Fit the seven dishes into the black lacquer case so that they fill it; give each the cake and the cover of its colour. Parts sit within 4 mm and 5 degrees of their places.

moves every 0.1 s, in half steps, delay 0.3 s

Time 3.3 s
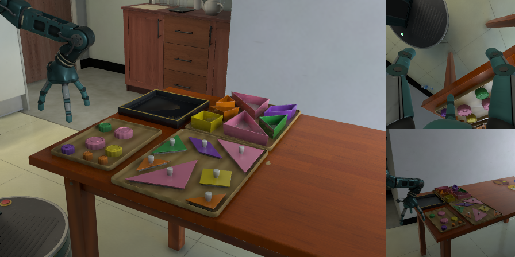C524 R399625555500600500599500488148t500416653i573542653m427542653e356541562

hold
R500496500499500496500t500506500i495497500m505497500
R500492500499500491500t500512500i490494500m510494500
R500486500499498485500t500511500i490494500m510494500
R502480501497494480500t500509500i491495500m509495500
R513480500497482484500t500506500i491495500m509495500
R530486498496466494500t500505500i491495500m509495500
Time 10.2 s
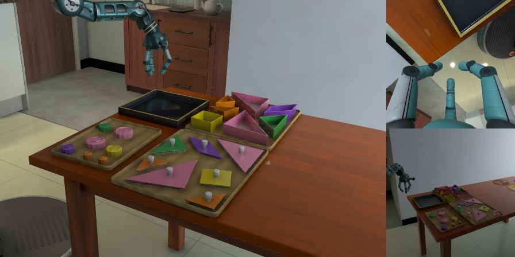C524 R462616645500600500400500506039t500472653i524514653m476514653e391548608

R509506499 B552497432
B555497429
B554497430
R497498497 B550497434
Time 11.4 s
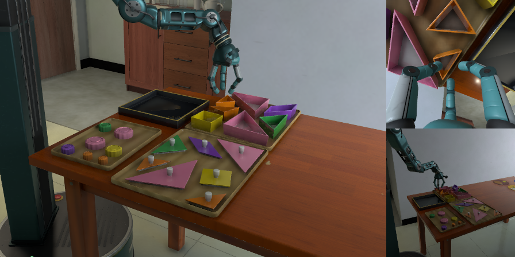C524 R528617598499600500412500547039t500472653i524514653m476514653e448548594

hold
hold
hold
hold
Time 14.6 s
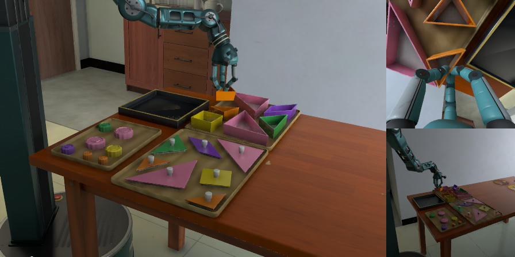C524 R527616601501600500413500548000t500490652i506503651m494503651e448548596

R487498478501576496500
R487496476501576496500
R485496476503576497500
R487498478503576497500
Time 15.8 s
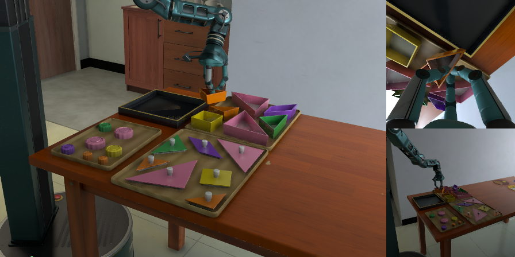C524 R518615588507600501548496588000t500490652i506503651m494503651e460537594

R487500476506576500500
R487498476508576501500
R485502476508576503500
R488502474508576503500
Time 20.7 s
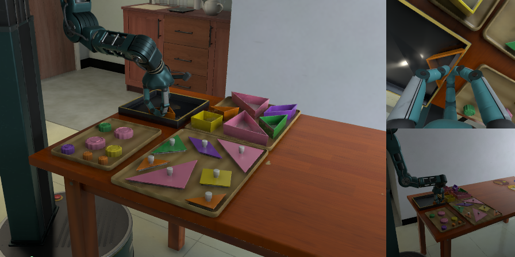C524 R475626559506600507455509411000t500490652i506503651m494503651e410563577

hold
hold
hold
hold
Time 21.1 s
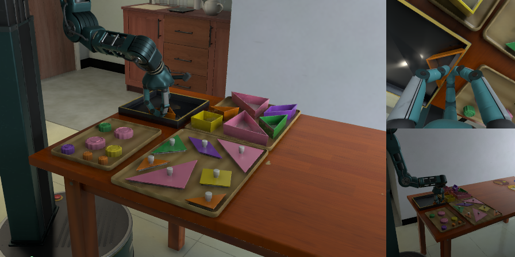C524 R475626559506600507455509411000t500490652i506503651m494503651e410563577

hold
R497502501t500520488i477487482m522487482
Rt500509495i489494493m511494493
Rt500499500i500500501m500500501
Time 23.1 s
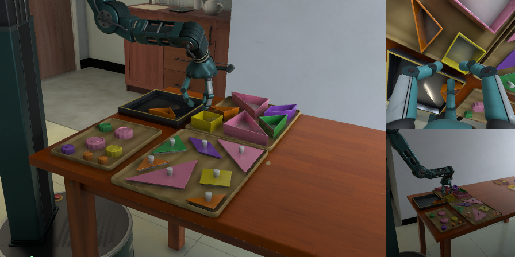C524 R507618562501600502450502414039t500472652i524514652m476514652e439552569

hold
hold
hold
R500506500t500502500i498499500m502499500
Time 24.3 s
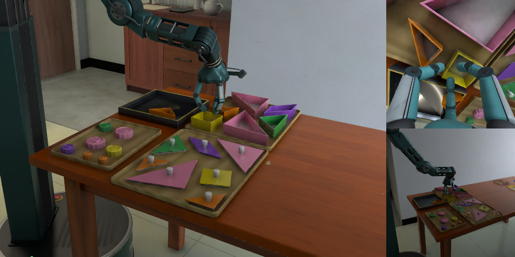C524 R516623562500600500447500415029t500477652i520511652m481511652e447547568

R500502500t500504500i496498500m503498500
Rt500504500i496498500m504498500
Rt500504500i496498500
Rt500504500i496498500m504498500
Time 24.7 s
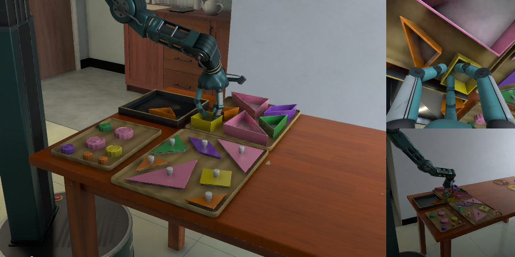C524 R517627562500600500447500415019t500482652i515509652m485509652e449545567

Rt500504500i496498500m504498500
Rt500504500i496498500m504498500
Rt500499500i495497500m504498500
Ri500500499m505497500
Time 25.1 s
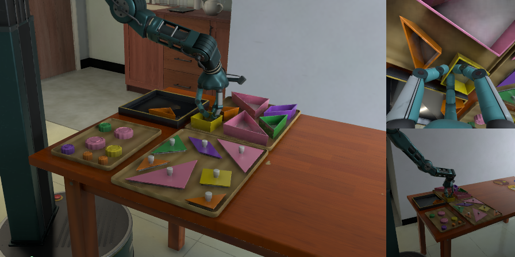C524 R517627562500600500447500415011t500486652i511507652m488507652e449545567

hold
Rt500505498i494496497m505497497
Rt500514493i483490490m514492489
R500498500t500521488i474485482m523487481
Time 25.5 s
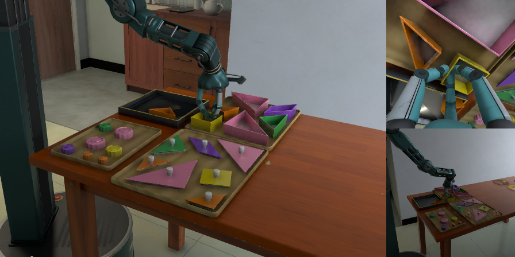C524 R517627562500600500447500415005t500487653i508505653m492505653e449545567

R502490501t500522487i473484479m525485479
R500478500i474485479
R500460500
R500450500
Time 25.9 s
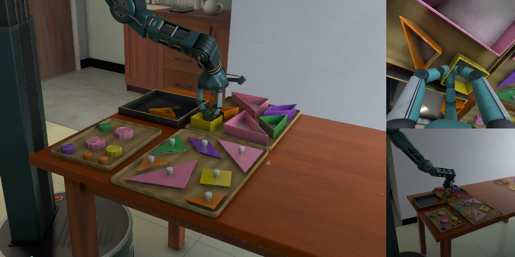C524 R517627562500600500447500415000t500489652i506503651m494503652e449545567

R497454501
R492466504500504500500
R474484512499514502500
R453496524499524502500
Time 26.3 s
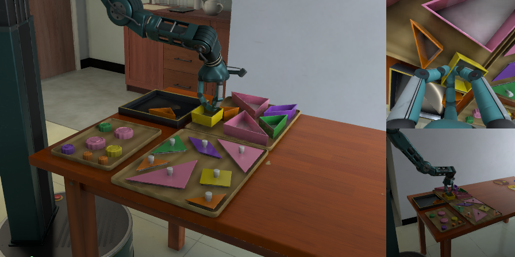C524 R517620562500600500447500415000t500489652i505503651m494503651e447547568

R425502537499536504500
R403502544496548505500
R394502547496552505500
R396500548497554503500
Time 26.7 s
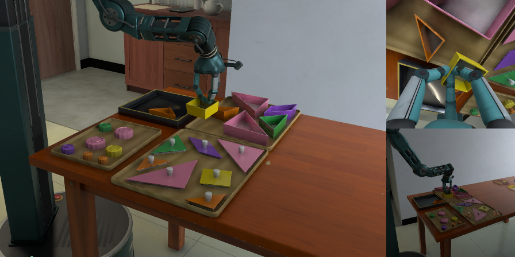C524 R511615565499600500439500421000t500489652i505503651m494503651e438553572

R407502545496548505500
R423502538496540505500
R449502524499528504500
R474502512499514502500
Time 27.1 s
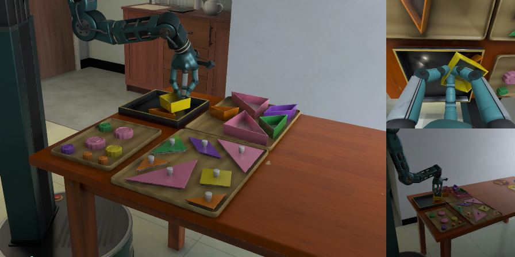C524 R492616574496600499417496444000t500489652i505503651m494503651e413563582

R490500505499506502500
hold
R500500500
hold
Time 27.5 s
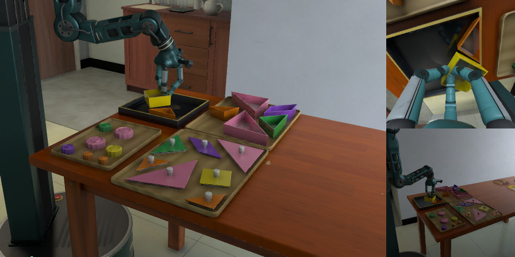C524 R478616581494600498406493468000t500489652i505503651m494503651e400564585

hold
R502500501499500502500
R501504503497500501500
R501506503497500503500
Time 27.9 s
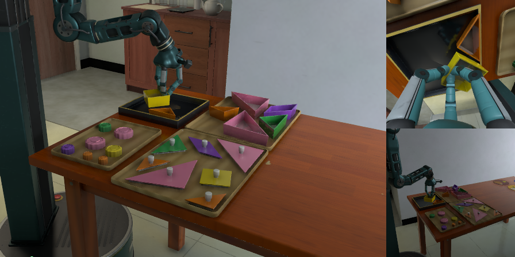C524 R477616581493600498405493469000t500489652i505503651m494503651e399564585

R501508504497502503500
R501510503497502501500
R500510500
R501510498
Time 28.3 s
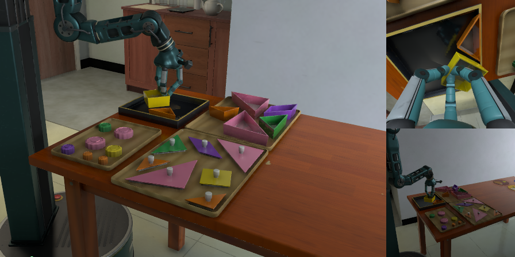C524 R477617581492600497405491469000t500489652i505503651m494503651e400564585

R501510496
R502510494
R502510494
R501510496
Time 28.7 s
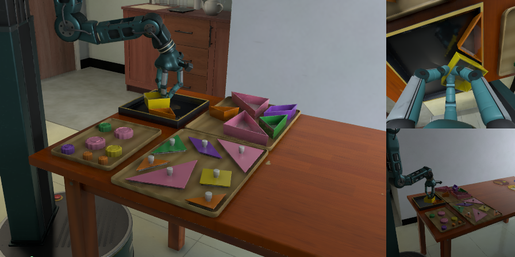C524 R478620582491600496405490470000t500489652i505503651m494503651e400564585

R500510500
R500510500
R500512500
R500512500
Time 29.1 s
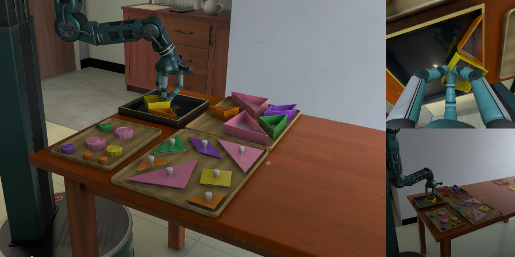C524 R478622581491600496405490470000t500489652i505503651m494503651e400564585

R500510500
R500510500
R500510500
R498510499
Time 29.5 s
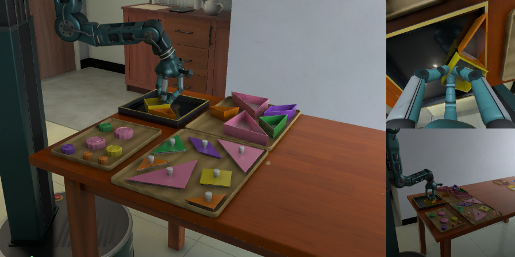C524 R478625581491600496405490470000t500489652i505503651m494503651e401564585

R500508500
R500506500
hold
hold
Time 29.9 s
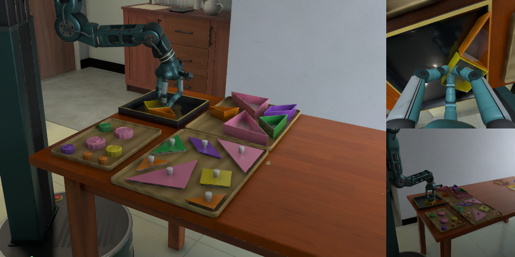C524 R478627581491600496405490470000t500489652i505503651m494503651e401564585

R499506502t500513493i484491489m516491489
Rt500502499i497498498m503498498
R497506501499500502500t500499500i501500500m499500500
R497504501t500499500i501501500m499501500
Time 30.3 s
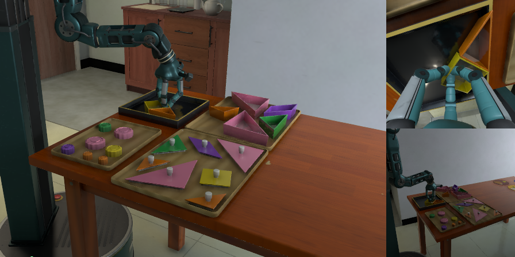C524 R478627580492600496405491470000t500490651i505503651m494503651e401564585

R500496500t500498500i501501500m498501500
R500488500t500498500i502501500m498501500
R500486500t500493500i509505500m491505500
R498486499t500485500i515509500m486508500
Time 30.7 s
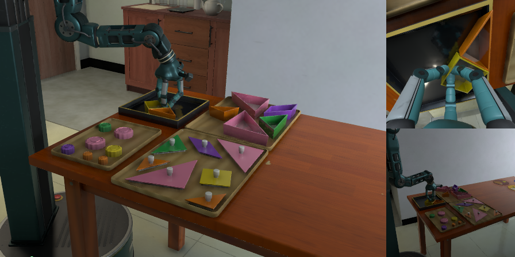C524 R478627581491600495405490470003t500487652i507504652m493504652e401564585

R500482500t500485500i515509500m485508500
R506480500t500492500i510506501m490506501
R523484500501498498500
R545490499501496498500
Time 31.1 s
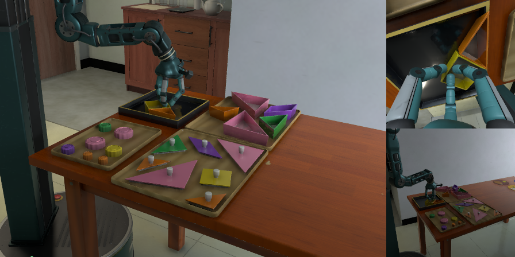C524 R478625581491599495405490470013t500483652i511507652m488507652e401564585

R572492500503492497500
R593490501504490495500
R606488500504490495500
R610486501504488495500
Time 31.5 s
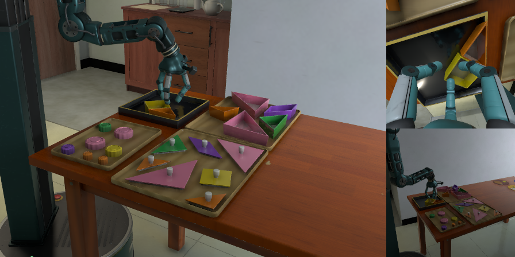C524 R483621580492600495406491469039t500471652i524514653m476514653e405564584

R610486501504488495500
R606486500505490493500
R592488499503490492500
R574490501502492494500
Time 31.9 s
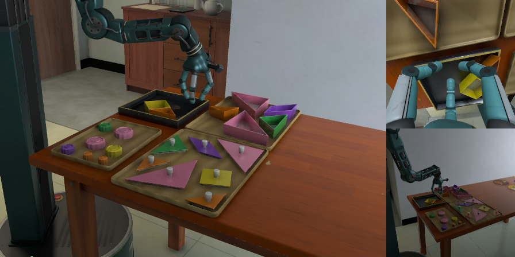C524 R504619580495600498408495461039t500472652i524514653m476514653e425560582

R546494502
R523496500501498498500
hold
hold
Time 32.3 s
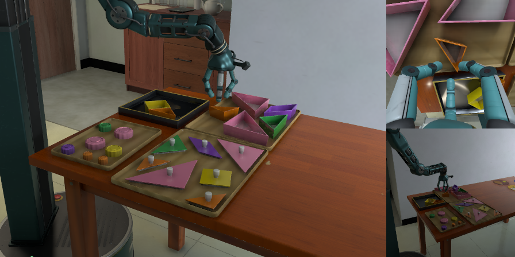C524 R523617580499600499411499455039t500472652i524514653m476514653e445550580

hold
hold
R500506500t500502500i497498500m503498500
R500512500t500504500i495497500m505497500
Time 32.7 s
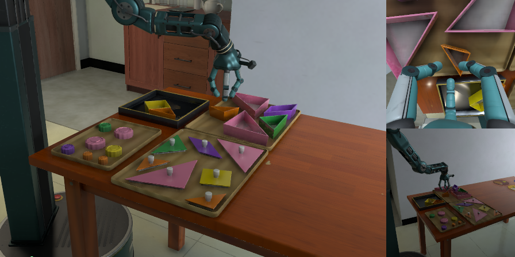C524 R528616580500600500412500453039t500472652i524514653m476514653e448548579

R498524499t500504500
R498534499t500504500i495497500m505497500
R498538499t500504500i495497500m505497500
R500536500t500504500i495497500m505497500
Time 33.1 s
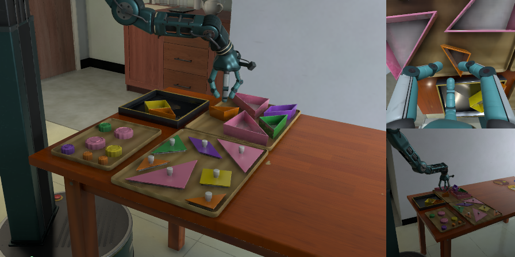C524 R528617580500600500412500453035t500473652i522513653m478513653e448548579

R500528500t500504501i495497500m505497500
R500516500t500504501i495497500m505497500
Rt500505500i495497500m505497500
Rt500506500i495497500m505497500
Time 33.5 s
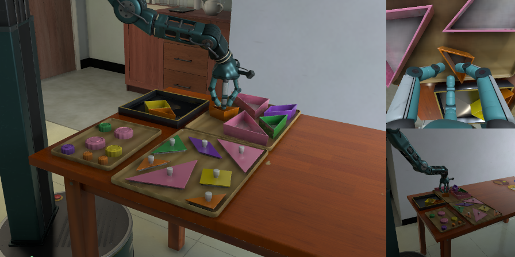C524 R527625580500600500412500453023t500478652i516509653m484509653e450547579

Rt500506499i495497499m505497499
Rt500506499i495497499m505497499
Rt500506499i499500499m501499499
Rt500505500
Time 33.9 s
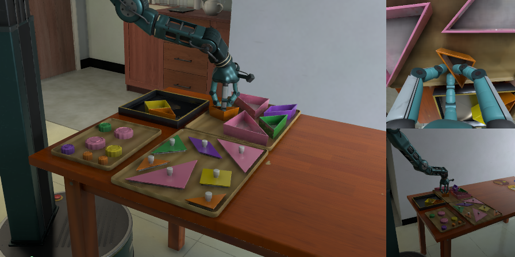C524 R528627580500600500412500453011t500484653i511506653m489506653e451546579

Rt500505500
Rt500505500
Rt500504497i493496496m506497497
Rt500512493i482490489m516491490
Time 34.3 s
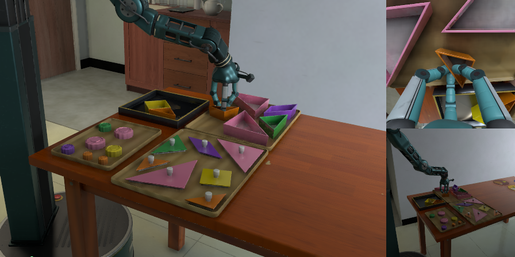C524 R528627580500600500412500453006t500490653i511506653m491505653e451546579

Rt500519487i473485480m525486481
R502490501t500520486i472484478m525486480
R502478501t500520487m524486481
R500462500t500519488i473484479m524486481
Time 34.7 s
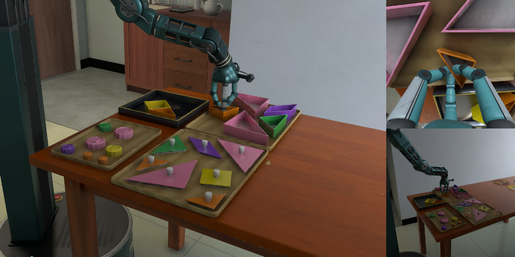C524 R527627580500600500412500453002t500493652i510506652m493504652e451546579

R497452501
R497456501
R493470502500496500500
R475484506500486500500
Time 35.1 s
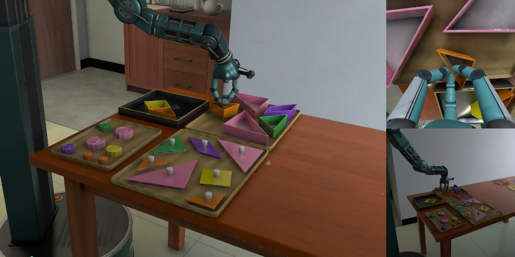C524 R528623580500600500412500453000t500494651i509505652m494503651e449548579

R452496510500476500500
R424500517500462500500
R402500524499450497500
R391500527499444497500
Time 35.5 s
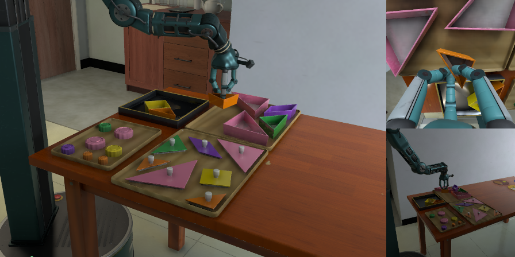C524 R525616581500600500414500449000t500494651i509505652m494503651e445550580

R389502526498444499500
R389502526497444501500
R386502527497442501500
R386502527499442502500
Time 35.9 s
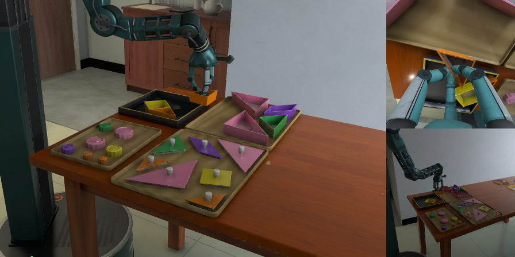C524 R506616586502600499436501424000t500494651i509505652m494503651e428559581

R389502526499444502500
R400502524497450501500
R416502521498458499500
R446502515499472502500
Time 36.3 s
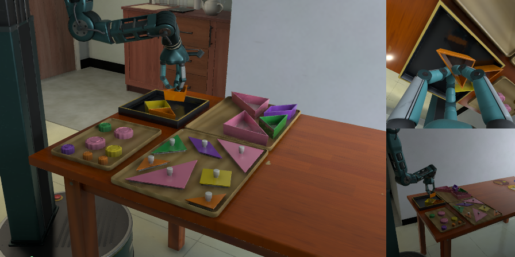C524 R482616592503600499473499404000t500494651i509505652m494503651e410564584

R472502507499486502500
R490502503
hold
hold
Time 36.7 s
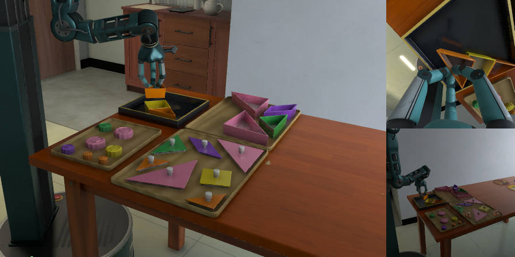C524 R464616596504600498503498400000t500494651i509505652m494503651e397564585

hold
Rt500518489i472485479
R500500500501498498500
R500504500499498496500i472485479
R500508500498498493500i472485479
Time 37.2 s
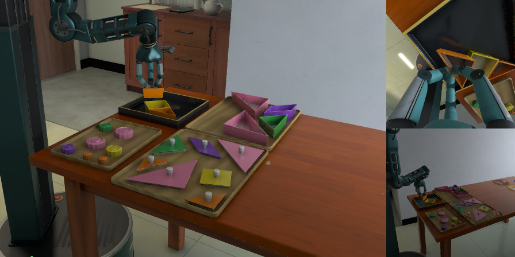C524 R463616597504600498505498400000t500494651i509505652m494503651e396564585

R500510500499498491500i472485479
R501510498498498493500i472485479
R499510497499498496500i472485478
R501510498i472485478
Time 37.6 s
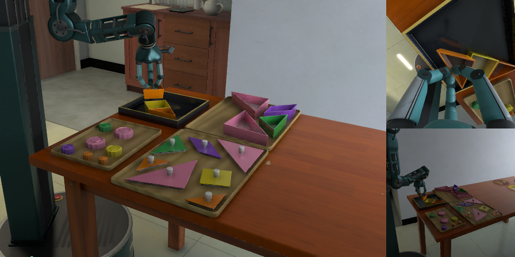C524 R463617597507600498506497400000t500494651i509505652m494503651e394564585

R501512496i472485479
R502512494i472485479
R501510496i472485478
R501508496i472485478
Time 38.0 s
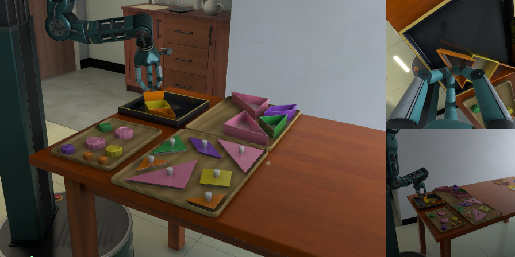C524 R463620596510599497508497400000t500494651i509505652m494503651e392564586

R501510498i471485478
R501512498i471485478
R500512500i471485478
R500510500t501518488i471485478
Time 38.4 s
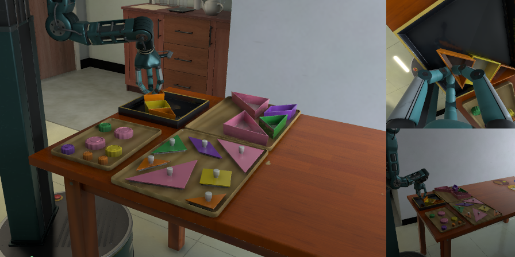C524 R463622595510599497508497400000t500494651i509505652m494503651e393564586

R500510500i471486478
R500510500i471486478
R500512500t501518489i471486478
R500512500t501518489i471486478
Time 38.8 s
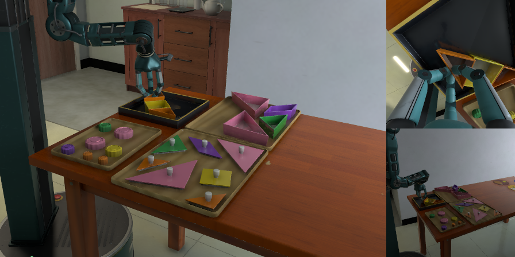C524 R463625595510599497508497400000t500494651i509505652m494503651e393564586

R500510500t501518489i471486478
R500508500t501518489i471486478
Rt501518489i471486478
Rt501518489i472486479
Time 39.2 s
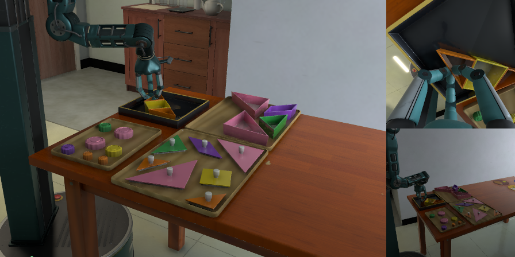C524 R463627595510599497508497400000t500494651i509505652m494503651e393564586

Rt501518489i471486479
Rt501518489i471486479
Rt501518489i471486478
R498506499t501512493i480490487m517490488
R500508500t500503499i495498498m504498498
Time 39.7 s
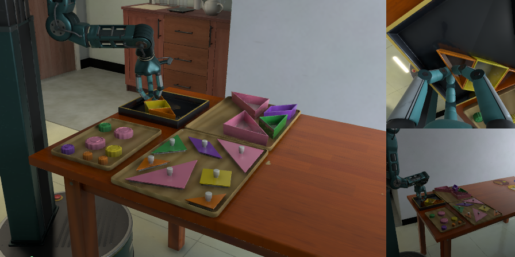C524 R463628595511599497508497400000t500494651i509505652m494503651e393564586

Rt500499500i501500500m499500500
Rt500499500i501501500m499501500
R500504500t500498500i501501500m499501500
R500494500t500498500i501501500m498501500
R498486499t500491500i505503499m494503500
R498484499t500484500i511506499m487507501
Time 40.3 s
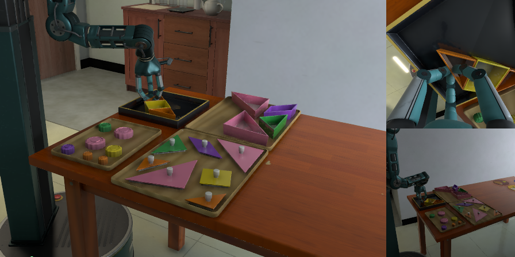C524 R463628595511599497508497400003t500492652i511507653m492504651e393564586

R500482500t500483500i513507500m485509501
R502480501i509505500
R506480500500502500500t500495501i504503501
R519486500499504502500
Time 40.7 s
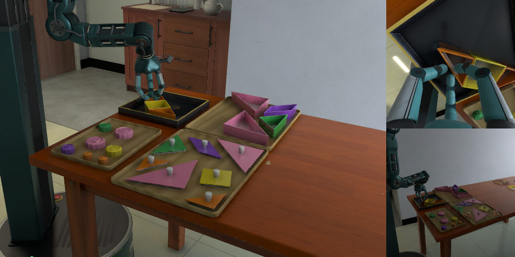C524 R463625595510599497508497400022t500480652i518510652m485509651e393564586

R540492500501506503500
R570494500502510505500
R593494501502516505500
R607494502502518505500
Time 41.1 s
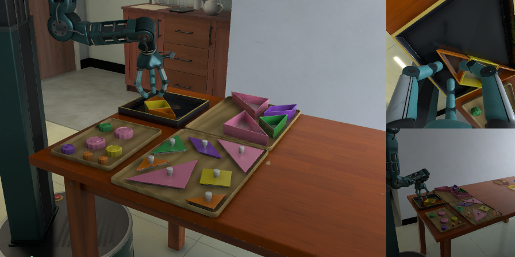C524 R466622595510599497506497400039t500472653i524514653m476514652e395564585

R612494502504518506500
R613492500504518506500
R608492501502518505500
R593492501501516504500
